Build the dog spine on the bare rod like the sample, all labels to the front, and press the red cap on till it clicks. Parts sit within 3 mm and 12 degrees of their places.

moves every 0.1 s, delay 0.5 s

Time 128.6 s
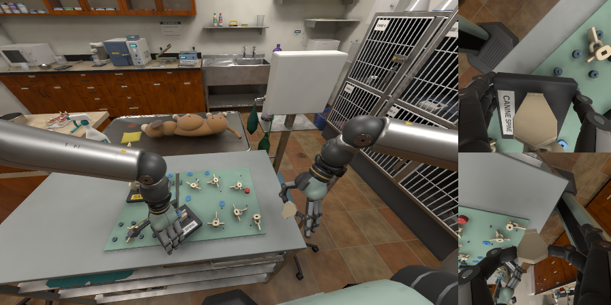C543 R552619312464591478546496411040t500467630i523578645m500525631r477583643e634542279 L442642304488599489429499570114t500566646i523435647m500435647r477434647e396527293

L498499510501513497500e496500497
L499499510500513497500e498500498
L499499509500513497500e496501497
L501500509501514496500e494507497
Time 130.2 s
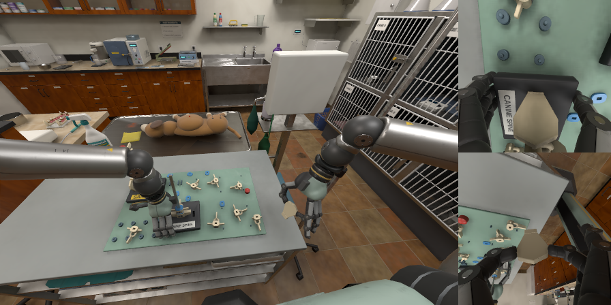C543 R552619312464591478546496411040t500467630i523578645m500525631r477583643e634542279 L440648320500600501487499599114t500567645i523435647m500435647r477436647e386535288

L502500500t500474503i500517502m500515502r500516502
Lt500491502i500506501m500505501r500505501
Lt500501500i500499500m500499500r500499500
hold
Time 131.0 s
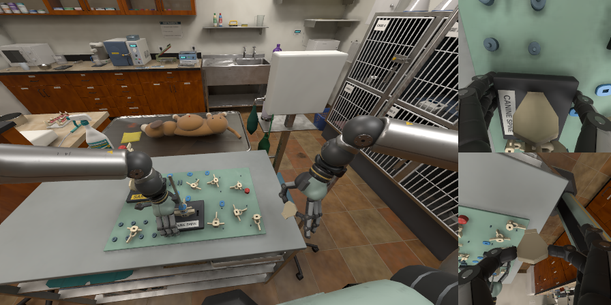C543 R552619312464591478546496411040t500467630i523578645m500525631r477583643e633542279 L443650322508600502491499600115t500568645i523435646m500435647r477435647e385538288

Lt500507499r500493500
Lt500505500
Lt500501500
hold
hold
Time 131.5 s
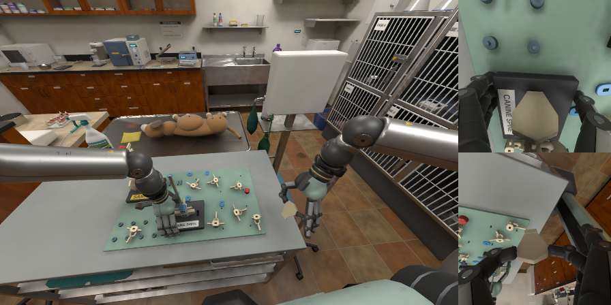C543 R552619312464591478546496411040t500467630i523578645m500525631r477583643e633542279 L444650322508600502491499600120t500570645i523432646m500433647r477433647e385538288

hold
R494500499 L497495498
R488500500500501499500 L495489498
R481501501501503498500 L492484498500500499500
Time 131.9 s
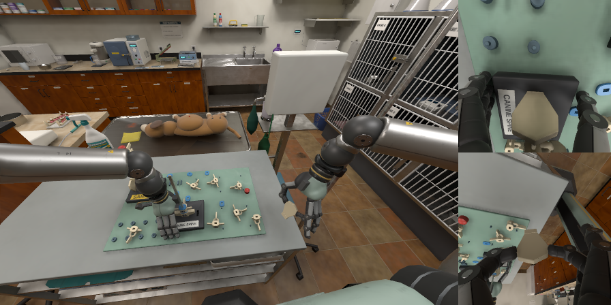C543 R552619312464591478546496411040t500467630i523578645m500525631r477583643e633542279 L443650322507600501491499600126t500576645i523426646m500426647r477426647e385538288

R473503503502504497500 L489478497
R458505505502505495500e471482539 L483463496500500498500e485478478
R444507507502507494500e455478552 L478450493500498496500e478474466
R436509508502508494500e444481556 L478442491501496491500e469479452
R436509508502508494500e438488551 L482441488501494487500
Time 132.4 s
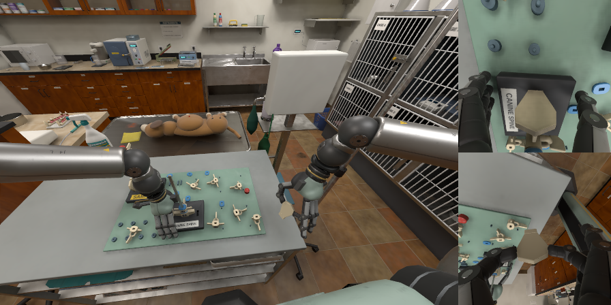C543 R548620312465591478545496411040t500467630i523578645m500525631r477583643e632541281 L442647321508600501491499600126t500575645i523426646m500426647r477426647e383537287

R437508508502508494500e431493546 L485439487502493485500
R437508508502508494500e427494539 L485439487503493485500
R437509509502508494500e423497532 L486438487503493484500
R437509510501508494500e423501524 L487440487503492484500
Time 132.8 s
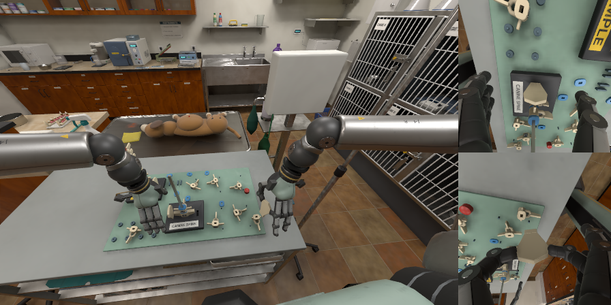C543 R528623316470594483536495407040t500467630i523578645m500525631r477583643e619534297 L435630320513599502489499599126t500575645i523426646m500426647r477426647e375528276

R438508510501508494500e424503516 L487440487504492484500
R442508508501507495500e428506508 L487440487504493485500
R453506506501506496500 L488440487505493485500
R468504504501504497500 L490444488505493486500
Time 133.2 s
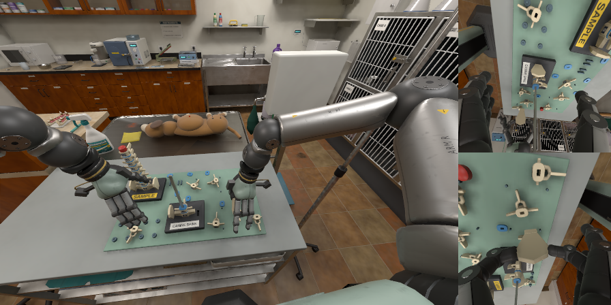C543 R500627320477597488525494403040t500467630i523578645m500525631r477583643e591530318 L429603315534594508478499598126t500575645i523426646m500426647r477426647e362525251

R485501503 L493455491504495489500
L496468493503497493500
L499483497501498496500
L501494499
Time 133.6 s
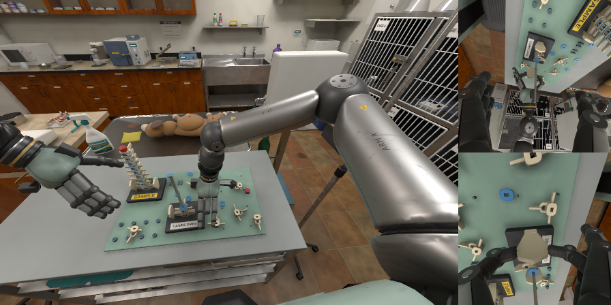C543 R474632324484598490513492401040t500467630i523578645m500525631r477583643e558531326 L423576310554582519467500594126t500575645i523426646m500426647r477426647e356532230

hold
R500499499
hold
hold
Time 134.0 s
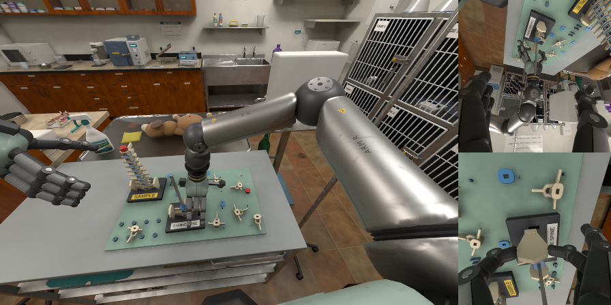C543 R468632326486599491510493401040t500467630i523578645m500525631r477583643e548532326 L419559307563572528460500592126t500575645i523426646m500426647r477426647e354538221

R503499499 L503499499
R504499499 L505500499
hold
hold
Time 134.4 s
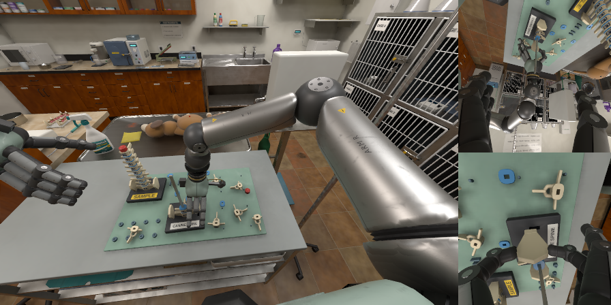C543 R467632325486599491510493401040t500467630i523578645m500525631r477583643e548532326 L419559307564572528460501592126t500575645i523426646m500426647r477426647e354539220

hold
Li500499500r500499500
Li500493497r500493497
Li500483492r500486493
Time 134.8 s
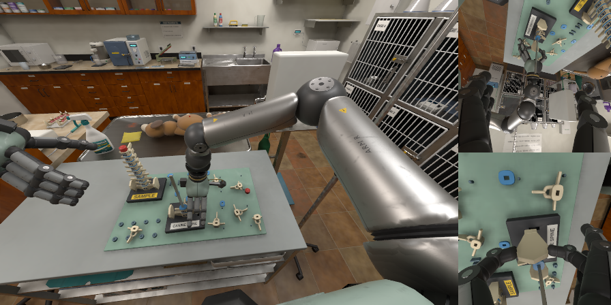C543 R468632325486599491510493401040t500467630i523578645m500525631r477583643e548532326 L420559307564572528460500592126t500575645i523426646m500426647r477426647e354539220

Li500481489r500482490
Li500482489
Li500487491r500487491
Li500490492r500488491
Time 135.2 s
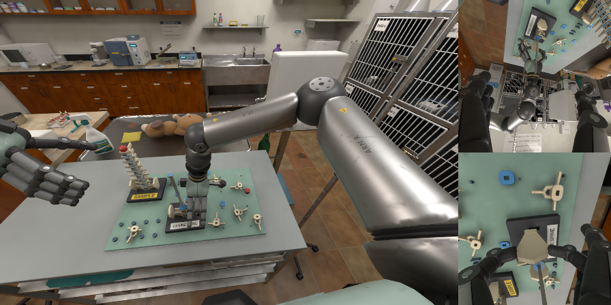C543 R468632325486599491510493401040t500467630i523578645m500525631r477583643e548532326 L420559307564572528460500592126t500575645i523425646m500426647r477425646e354539220

hold
hold
R500502496 Lt500497500m500503500
R498504494 Lt500493500m500506500
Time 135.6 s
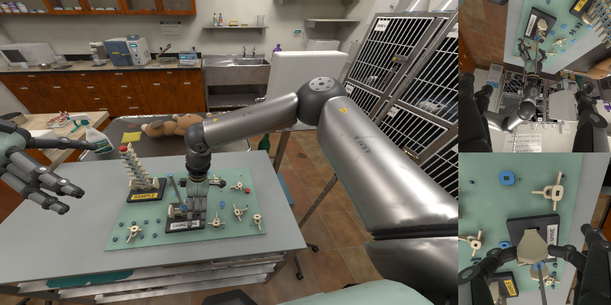C543 R468632325486599491510493401040t500467630i523578645m500525631r477583643e548532326 L420559307564572528460500592126t500575645i523405635m500426647r477408637e354539220

R497506494 Lt500490500m500509500
R497508495 Lt500489500m500510500
R499508496 Lt500490500m500510500
R501507498 Lt500492500m500510500
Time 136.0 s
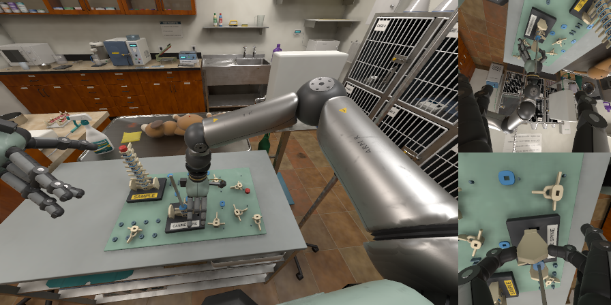C543 R468632325486599491510493401040t500467630i523578645m500525631r477583643e548532326 L420559307564572528460500592126t500575645i523400632m500426647r477398629e354539220

R502507499500499500500 Lt500494500m500510500
R501507499 Lt500494499m500510499
R501504499500500500500 Lt500494499m500510499
Lt500493500m500510498
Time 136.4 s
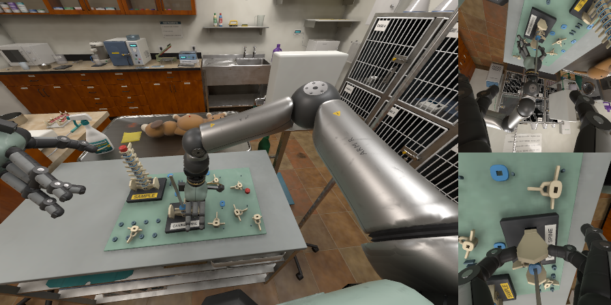C543 R466636323486599491510493401040t500467630i523578645m500525631r477583643e546534326 L420559307564572528460500592110t500565645i523400632m500437647r477397629e354539220

Lt500492500m500511493
Lt500492500m500512489
Lt500491498m500511486
Lt500491495m500510490
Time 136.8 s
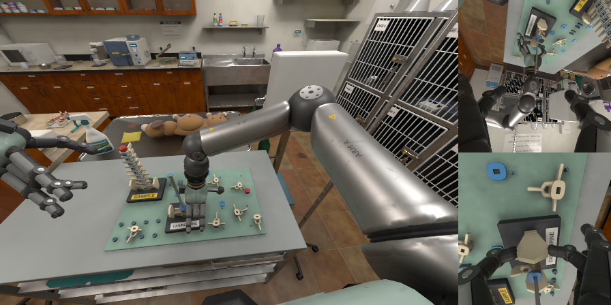C543 R466639323486599491511493401040t500467630i523578645m500525631r477583643e545536326 L420559307564572528460500592091t500557645i523400632m500449647r477397629e354539220

Lt500491492m500504494
Lt500492490m500504498
Lt500491487
Lt500491491
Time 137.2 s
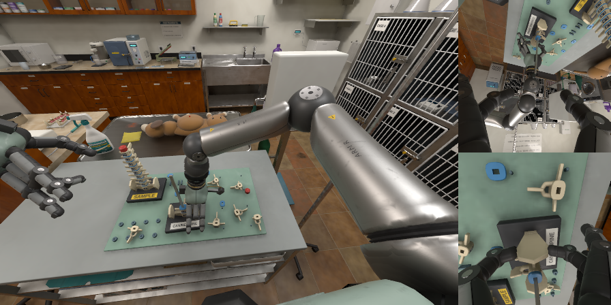C543 R466639323486599491511493401040t500467630i523578645m500525631r477583643e545537326 L420559307564572528460500592068t500550645i523400632m500463639r477397629e354539220

R501500499 Lt500493498i500498498m500506498
R501502499m500492497 Lt500504504m500501500
R501505499t500503499m500494498r500504497 Lt500502500i500497497
Rt500501499m500498499r500502499 Lt500499498i500497497m500498501
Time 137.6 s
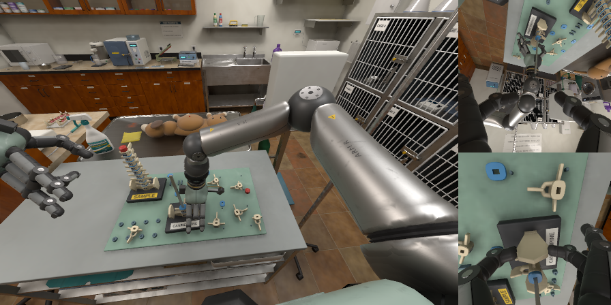C543 R466639323486599491511493401040t500467630i523578645m500525631r477583643e545537326 L420559307564572528460500592050t500538637i523400632m500470631r477397629e354539220

Rt500500501m500501500r500501500
R502500499t500500501 Lm500504499
Rt500499502m500501500 Lt500493498i500500499m500513495r500503503
Rt500499502m500501500 Lt500500499i500496497m500499500r500500499
R501500499t500496506i500505498m500504500r500503498 Lt500499500i500497498
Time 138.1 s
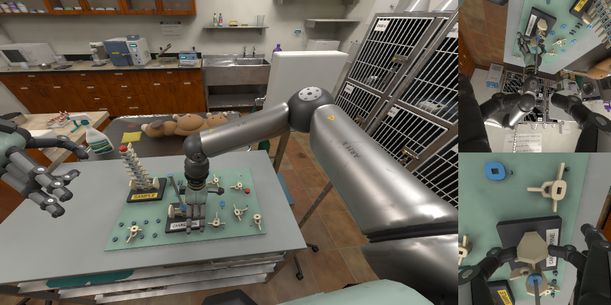C543 R466640323486599491511493401040t500467630i523578645m500525631r477583643e545538327 L420559307564572528460500592043t500534632i523401632m500473630r477397629e354539220

Rt500491510i500511494m500511505r500508495 Li500495495r500498498
Rt500493508i500514492m500510506r500513491
Rt500496505i500514492m500507505r500513491
Rt500500501i500512492r500510492
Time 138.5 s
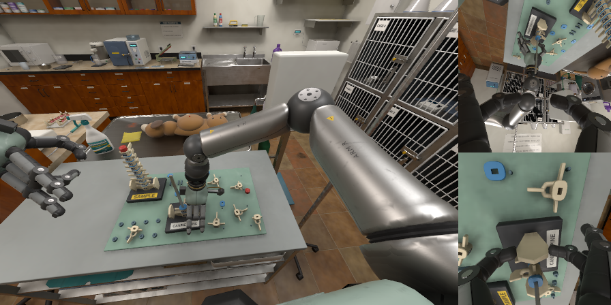C543 R466641323486599491511493401043t500466631i523578645m500527631r477584643e545538327 L420559307564572528460500592036t500531629i523401633m500476629r477398630e354539220

Rt500499500i500511492m500500501r500507494
Rt500503496i500506495
Rt500504495i500507494r500503497
Ri500504496r500502498
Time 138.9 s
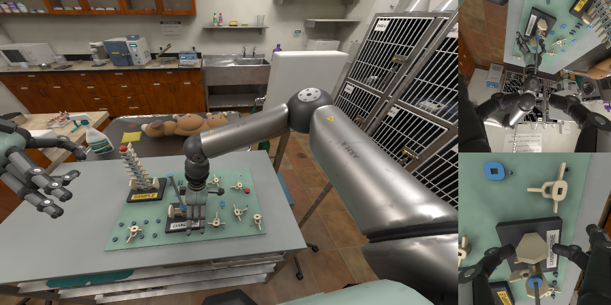C543 R466641323486599491511493401059t500459639i523586641m500535635r477590639e545538327 L420559307564572528460500592039t500530629i523399630m500473630r477397629e354539220

Ri500502498
hold
hold
hold
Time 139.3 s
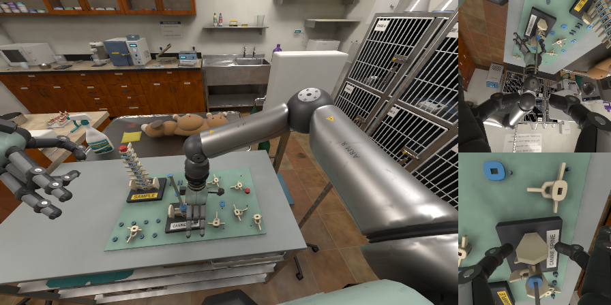C543 R466641323486599491511493401062t500457641i523599633m500537637r477601631e545538327 L420559307564572528460500592039t500530629i523398629m500472630r477397629e354539220

hold
hold
R501487499 L497497516501511500500
R501473499 L493496533501522500500
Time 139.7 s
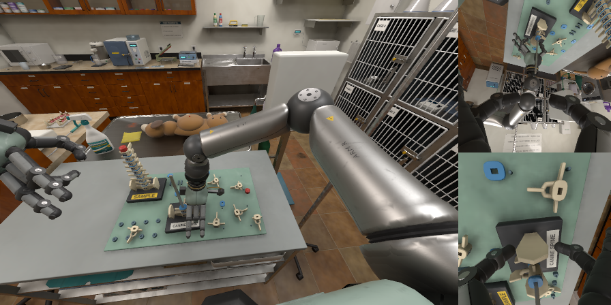C543 R466641323486599491511493401058t500462636i523602629m500537637r477602629e545538327 L420559307564572528460500592039t500530629i523398629m500472630r477397629e354539220

R501463501e503476495 L494497539500524500500e518451554
R503462502500501500500t500501498m500498497e504475494 L496498533500520500500e524452547
R508467508499505500500t500504494m500495493 L498497517501511500500
R515478516499510500500t500504494m500495494 L500497502501503500500
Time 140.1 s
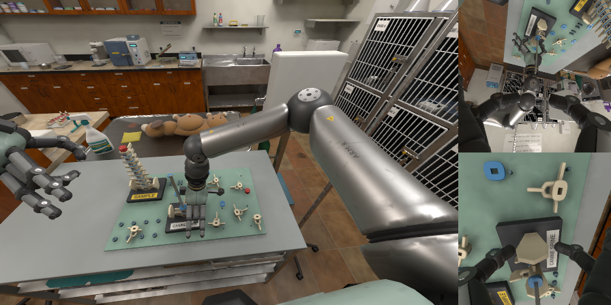C543 R466641323486599491511493401058t500462636i523602629m500537637r477602629e545538327 L420559307564572528460500592039t500530629i523398629m500472630r477397629e354539220

R522493530498519501500t500503495m500495496
R526505543497527501500t500502498m500496499
R520514547497535503500t500502499 L502500501500500501500
R510519546497542504500t500502500
